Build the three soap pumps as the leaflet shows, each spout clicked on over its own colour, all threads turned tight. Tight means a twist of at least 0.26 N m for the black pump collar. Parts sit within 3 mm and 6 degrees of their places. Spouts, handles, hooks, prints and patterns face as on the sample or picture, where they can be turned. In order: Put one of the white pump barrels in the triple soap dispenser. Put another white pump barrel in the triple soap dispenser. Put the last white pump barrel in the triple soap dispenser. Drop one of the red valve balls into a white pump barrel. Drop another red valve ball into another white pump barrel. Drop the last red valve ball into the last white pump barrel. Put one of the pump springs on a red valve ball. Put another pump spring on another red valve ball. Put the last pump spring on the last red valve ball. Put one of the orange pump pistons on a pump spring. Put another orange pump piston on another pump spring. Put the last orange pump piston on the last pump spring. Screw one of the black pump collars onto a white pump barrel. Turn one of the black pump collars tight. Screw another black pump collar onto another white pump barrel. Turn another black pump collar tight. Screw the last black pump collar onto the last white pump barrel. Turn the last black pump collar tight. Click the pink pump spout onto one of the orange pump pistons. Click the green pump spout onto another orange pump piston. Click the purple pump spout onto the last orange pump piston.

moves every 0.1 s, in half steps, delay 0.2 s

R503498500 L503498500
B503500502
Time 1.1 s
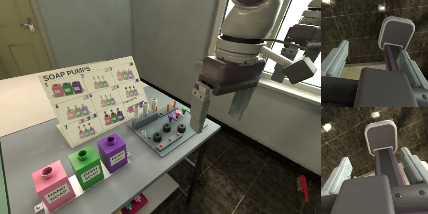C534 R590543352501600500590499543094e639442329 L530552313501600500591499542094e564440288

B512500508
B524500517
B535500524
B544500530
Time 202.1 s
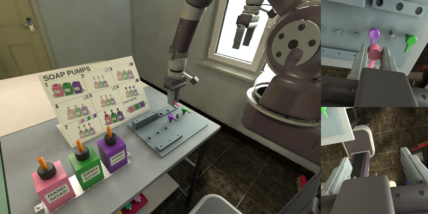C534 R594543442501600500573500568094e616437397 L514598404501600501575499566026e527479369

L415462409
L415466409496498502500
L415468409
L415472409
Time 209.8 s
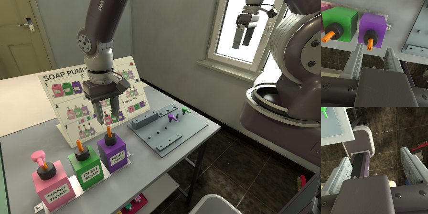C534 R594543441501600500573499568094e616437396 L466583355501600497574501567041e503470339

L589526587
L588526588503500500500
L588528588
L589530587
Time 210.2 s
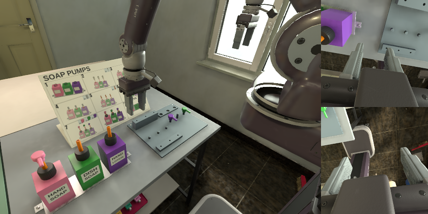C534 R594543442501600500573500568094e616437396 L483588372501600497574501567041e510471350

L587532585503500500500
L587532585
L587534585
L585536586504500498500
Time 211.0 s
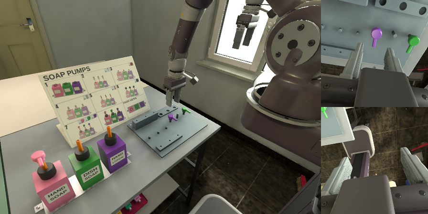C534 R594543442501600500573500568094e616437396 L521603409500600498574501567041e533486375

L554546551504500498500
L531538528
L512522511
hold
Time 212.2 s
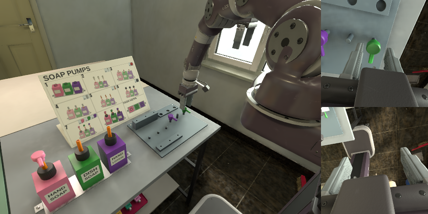C534 R594543442501600500573500568094e616437396 L538620426500600500574500567041e544506384

hold
hold
hold
L499500499
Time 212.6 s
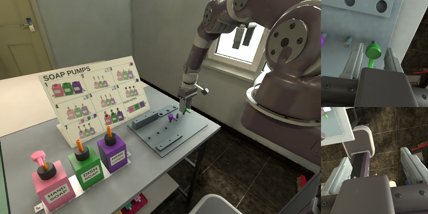C534 R594543442501600500573500568094e616437396 L538623425500600500575500566041e544509385

L499500499500500500460
L500498497500500500460
L500498497500500500460
L501498499
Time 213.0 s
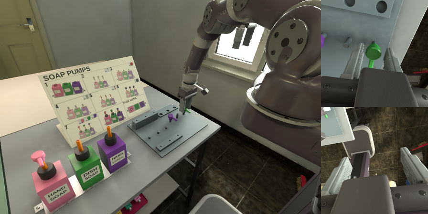C534 R594543442501600500573500568094e616437396 L538623425500600500575500566027e544509385

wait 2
L501470499
L498444496
L482438478
L463442457
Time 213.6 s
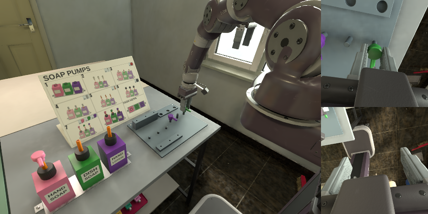C534 R594543442501600500573500568094e616437396 L538619426500600500575500566026e544503384

L441444437
L424446420
L418450411
L417454410497500500500
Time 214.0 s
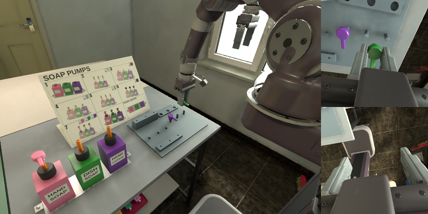C534 R594543442501600500573500568094e616437396 L530608418500600501575500566026e539492380

L415458409
L415458409497502500500
L415460409
L414464407497500500500
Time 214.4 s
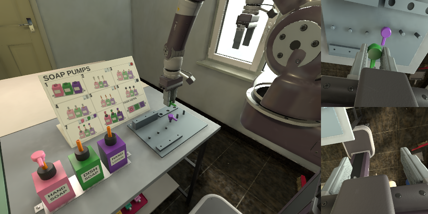C534 R594543442501600500573500568094e616437397 L511597399501600501575499566026e527479368

L414466407
L414466407497500500500
L413468405
L412468406496500502500
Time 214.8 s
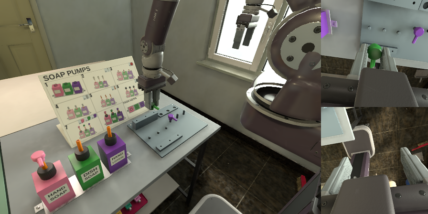C534 R594543442501600500573500568094e616437397 L492589380501600500575499566026e515471354

L412472406
L412474406497500500500
L413476405497502500500
L412480406
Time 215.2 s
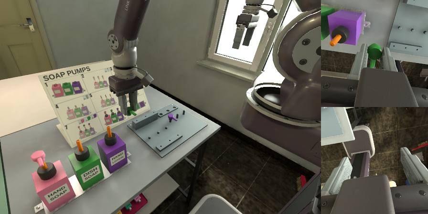C534 R594543442501600500573500568094e616437396 L470582358502600499576499565026e504468337

L414488407497500500500
L420496413
L441510434
L465520461
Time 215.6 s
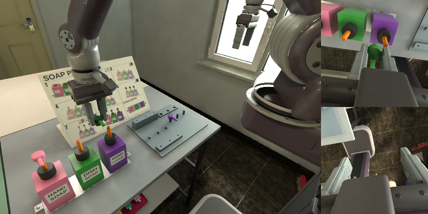C534 R594543441501600500573500568094e616437396 L451579338502600499576499565026e495472325

L486514482
L498504496
hold
hold
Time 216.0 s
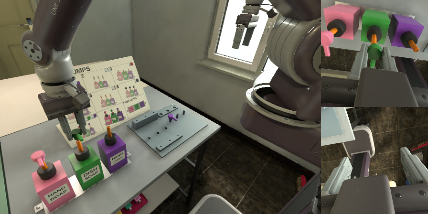C534 R594543441501600500573500568094e616437396 L444582331502600498576500565026e492476322

L501508499500502500500
L501518499
L501520499
L503518500
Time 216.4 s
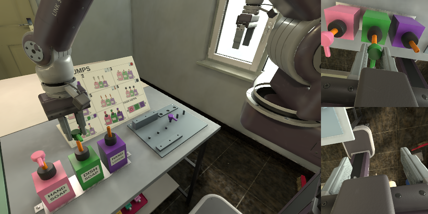C534 R594543441501600500573500568094e616437396 L444583331502600498576500564026e491476322

L504520498
L503524500
L504532498
L505540497
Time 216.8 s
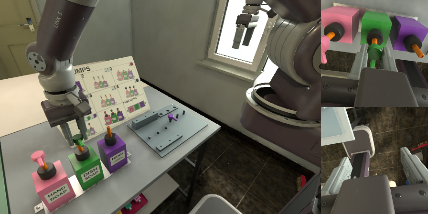C534 R594543441501600500573500568094e616437397 L444587331502600498577500564026e490480323

L505540497
hold
hold
hold
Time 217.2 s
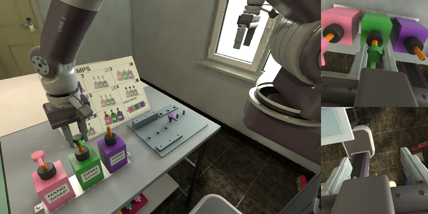C534 R595543441500600500573500568094e616437397 L444589331500600498577501564027e489481323

L505532497
L505536497
L505538497
L504538498
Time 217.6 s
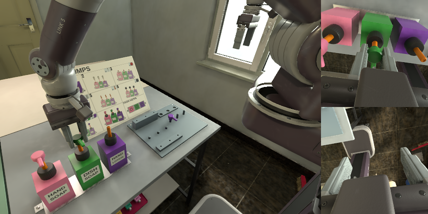C534 R595543442500600500573500568094e616437397 L444590331500600498577501564027e489482323

L504534498
hold
L505532497
hold
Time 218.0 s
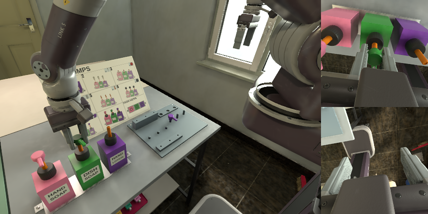C534 R595543441500600500573500568094e616437397 L444591331500600498577501564026e488483323

L505530497
L505520497
L505508497
L505500497
L505494497
L505492497
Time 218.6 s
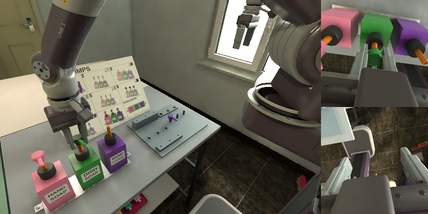C534 R594543442501600500573500568094e616438397 L444591331501600498577500564026e489482323

hold
hold
hold
L503496500
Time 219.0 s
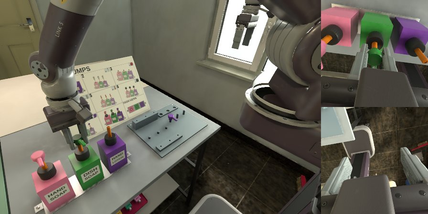C534 R593543441501600500573499568094e616437396 L444591331502600498577500564026e489482323

L503498500499500499513
hold
hold
hold
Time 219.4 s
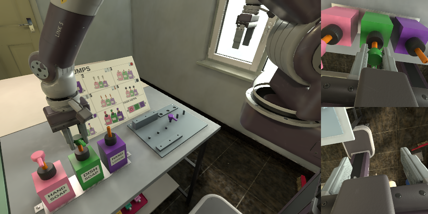C534 R594543441501600500573500568094e616437396 L444591331502600498577500564039e489482323

L503500500
hold
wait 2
L503498500501500501485
L501498499
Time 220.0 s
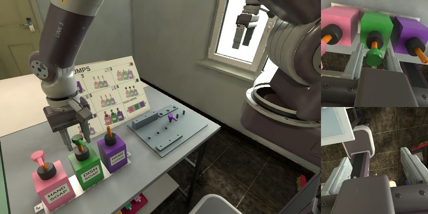C534 R594543441501600500573500568094e616437396 L444591331502600498577500564039e489482323

hold
hold
hold
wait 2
L501498499499508501500
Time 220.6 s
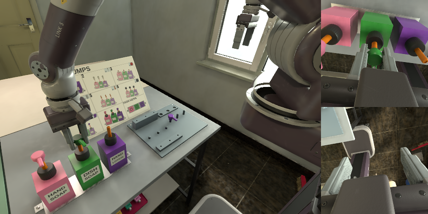C534 R594543441501600500573500568094e616437396 L444591331502600498577499564027e489482323

L501498499499516501500
L501498499500520500500
L501498499500518500500
L501498499499510501500
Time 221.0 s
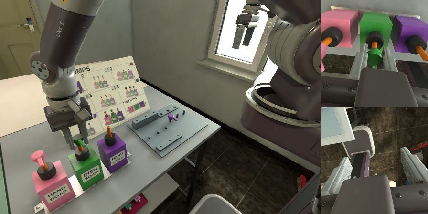C534 R594543442501600500573500568094e616437396 L444591331502600498583500556027e489482323

L501498499499504501500
hold
hold
L501498499500500500512
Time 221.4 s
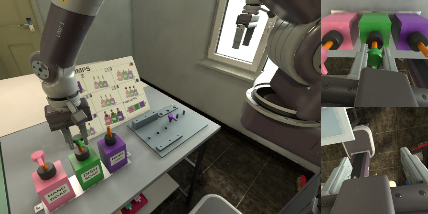C534 R594543442501600500573500568094e616437396 L444591331501600498585500552027e489482323

hold
hold
hold
hold
hold
